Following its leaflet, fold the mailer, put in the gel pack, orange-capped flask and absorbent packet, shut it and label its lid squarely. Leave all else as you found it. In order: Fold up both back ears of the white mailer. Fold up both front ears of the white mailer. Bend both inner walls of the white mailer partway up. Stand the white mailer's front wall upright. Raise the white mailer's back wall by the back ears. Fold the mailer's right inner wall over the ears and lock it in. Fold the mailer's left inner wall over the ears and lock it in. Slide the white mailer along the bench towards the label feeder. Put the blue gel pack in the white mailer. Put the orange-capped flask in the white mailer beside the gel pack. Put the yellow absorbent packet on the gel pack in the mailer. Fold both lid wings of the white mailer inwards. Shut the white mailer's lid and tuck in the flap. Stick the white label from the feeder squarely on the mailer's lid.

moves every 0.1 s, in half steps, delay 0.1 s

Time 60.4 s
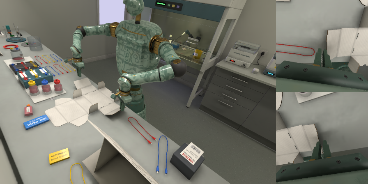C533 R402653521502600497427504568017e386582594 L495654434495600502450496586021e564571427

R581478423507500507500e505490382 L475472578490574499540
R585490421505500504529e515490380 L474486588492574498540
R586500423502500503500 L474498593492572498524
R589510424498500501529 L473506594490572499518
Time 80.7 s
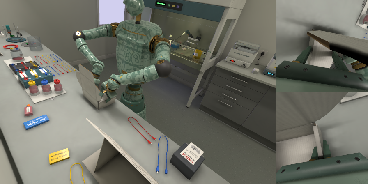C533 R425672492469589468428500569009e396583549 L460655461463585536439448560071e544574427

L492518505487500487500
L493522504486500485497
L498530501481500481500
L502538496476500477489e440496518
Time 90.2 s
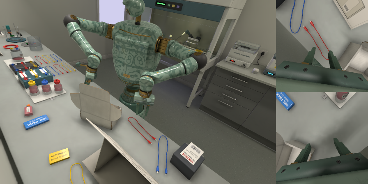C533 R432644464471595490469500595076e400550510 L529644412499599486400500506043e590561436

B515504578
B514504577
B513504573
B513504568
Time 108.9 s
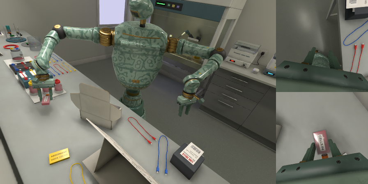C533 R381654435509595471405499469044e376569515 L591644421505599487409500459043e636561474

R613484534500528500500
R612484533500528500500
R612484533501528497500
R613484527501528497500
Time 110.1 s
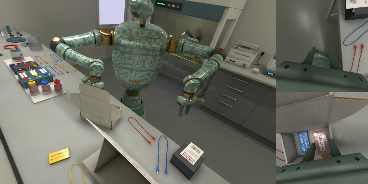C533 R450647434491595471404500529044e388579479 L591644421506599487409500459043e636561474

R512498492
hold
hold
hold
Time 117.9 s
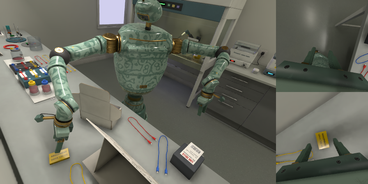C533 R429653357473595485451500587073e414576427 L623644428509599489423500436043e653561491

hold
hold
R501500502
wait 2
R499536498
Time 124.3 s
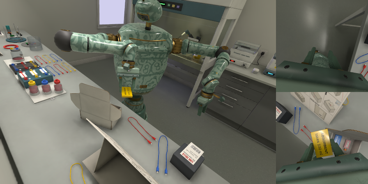C533 R503612416505595470402499481054e429553417 L623644428509599489423500436043e653561491

R547554517501484497500
R517518508
hold
R499500503500500500500
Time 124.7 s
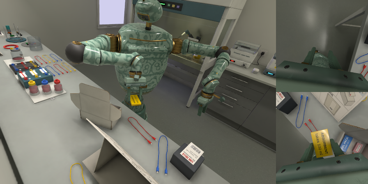C533 R513624419509595471405500470054e440561411 L624644428509599489423500436043e653561491

hold
hold
hold
B498499493
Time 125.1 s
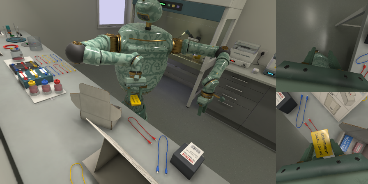C533 R514624420509595471405500470054e441561411 L624644428509599489423500436043e653561491

B493497482
B488496469
B484495457
B481493446
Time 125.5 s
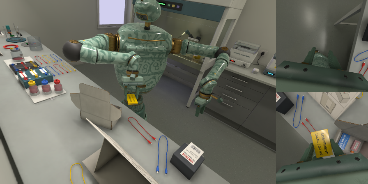C533 R507624422508595470403500475054e433561418 L617644425508599489420500440043e649561487

B477492438
B475492432
B473491427
B472491425
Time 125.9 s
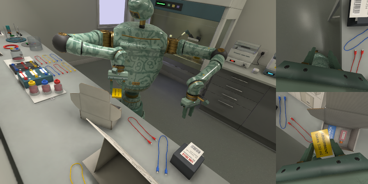C533 R484624434502595469400500493054e411561443 L593644417506599488410500456043e636561472

B472491426
B473491428
B475492433
B478493440
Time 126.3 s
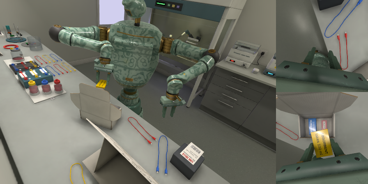C533 R459624455495595470401500516054e390561480 L561644414503599487403500477043e616561457

B482494449
B486495460
B490496473
B495498486
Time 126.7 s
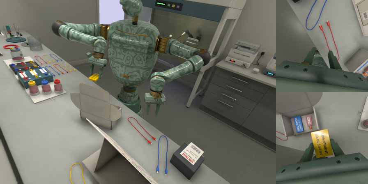C533 R445624473491595471405500531054e381561508 L539644416501599486400500493043e600561450

hold
hold
hold
hold
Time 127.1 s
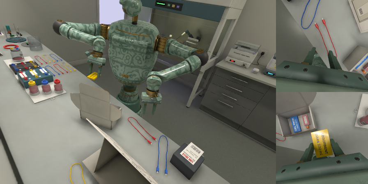C533 R443624475490595471406500533054e380561513 L536644416500599486400500495043e597561449

hold
R526516459
R553532416
R562540400
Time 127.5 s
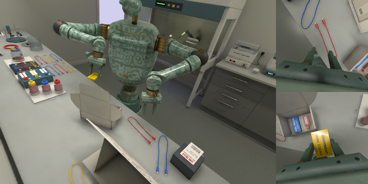C533 R445626472490595471406500533054e382562509 L536644417500599486400500495043e597561449

R562540400
R561538403
R561536403497498499500
R562538400
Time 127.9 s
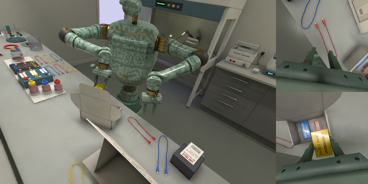C533 R458634451489595472406500534054e398569494 L536644416500599486400500495043e597561449

R561538403
R550530420
R539522442
R522512467
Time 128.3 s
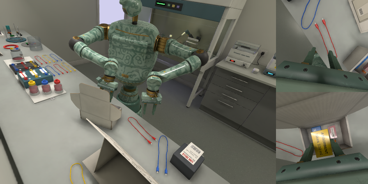C533 R471642431490595472406500533054e416577484 L536644416500599486400500495043e597561449

hold
hold
hold
hold
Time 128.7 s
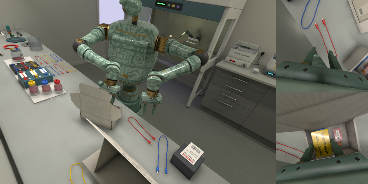C533 R474644426490595471406500533054e420579483 L536644416500599486400500495043e597561449

R503544498
R508586497
R506598498
R501586502
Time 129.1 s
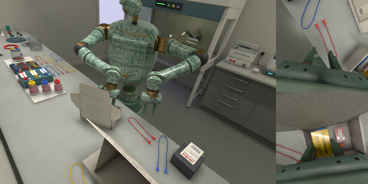C533 R474653426490595471406500533054e422585484 L536644416500599486400500495043e597561449

R499564503
R499544503500498500511
R500522500
R500506500
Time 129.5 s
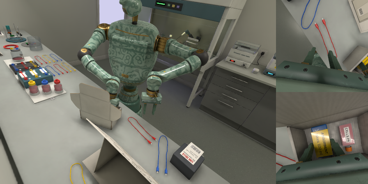C533 R475668426490595471405500532065e426594485 L536644416500599486400500495043e597561449

R501500502
hold
hold
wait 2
R500448500 L481490489495530508500
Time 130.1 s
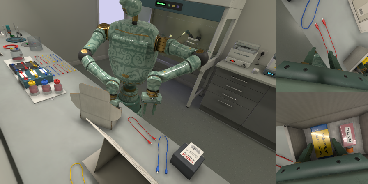C533 R475669426490595471405500532065e426594486 L536644416500599486400500495043e597561449

R497400502500498500497 L459480477491560515500
R478390507497488499500 L451474472488572518500
R458402513496474498497 L452474474488572518497
R433422517492456495500 L450474475488572518500
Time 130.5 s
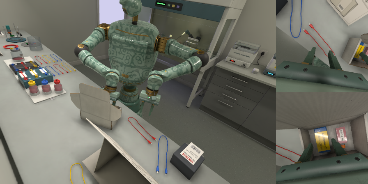C533 R473653426492595469404501528062e419585485 L529641412486598483405492531043e599563450

R414440525490440495497 L449476476488572518500
R404448529488434493500 L450476478486572519500
R404452531488432493497 L453474478487572520496
R404452531488432493500 L454474477489572519500
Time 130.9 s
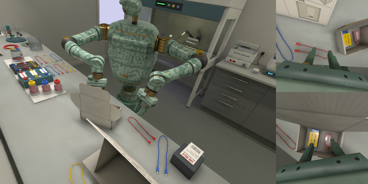C533 R456638431510592462401506488056e394581498 L518635407465593487437486576040e598567449

R403454530488432493497 L455474479488572518500
R398462523487432492500 L454474480486572519500
R397470514487432492497 L455474482486572519500e450518478
R398480497487432494500 L458476482488572518500e436514475
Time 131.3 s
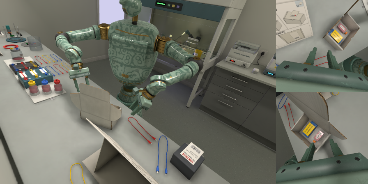C533 R434629437534587465420507441050e377580518 L508630402449586503487489599036e591572446

R408490479487432494497 L462476482489566516497
R448498460488440493500 L476486489493540512500
R492498451490454495497 L492496498496514505500
R510498467494476499500 L503498501
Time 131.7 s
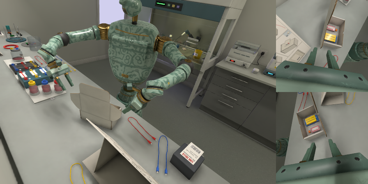C533 R416627433553582478457504410044e378582517 L500625398445581521532498595033e579575441

R508496490498492501497
hold
R501500502498500501497
hold
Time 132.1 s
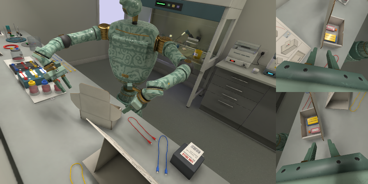C533 R417626428557581482468502405038e383583511 L500625398444581520533499594033e579575441

hold
hold
hold
R511518495500500500495 L486518504499500498497
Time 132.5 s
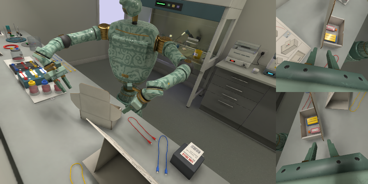C533 R417626428556581482468501405035e382583511 L500625398444581520533499594033e579575441

R524536489 L475538509499500498495
R527540487500500500495 L473542510
R525534491 L477534508500500500495
R518522495500500500495 L484522508
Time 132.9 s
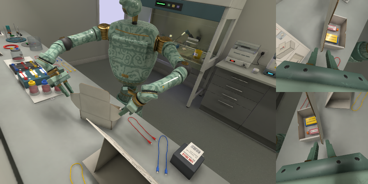C533 R422634426556581482468501405025e385586509 L495633400445581520533499594023e576578441

R509512499 L492512505500500500495
R504504500500500500495
L498500501500500500495
R501498502500500500495
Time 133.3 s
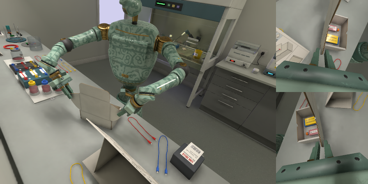C533 R424636425556581482468501405015e387588508 L494635400445581520533499594013e574580441

L501498502500498500496
R498498501500500500497
L501500502500500500497
R501500502500500500497
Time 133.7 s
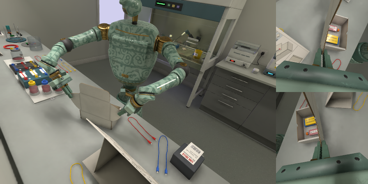C533 R424636426556581482468501405003e386588508 L494635400445581520532499595002e574580441

R501500502
hold
R501500502500502500500 L501500502500498500497
R505500508498516501500 L501500509498486501500
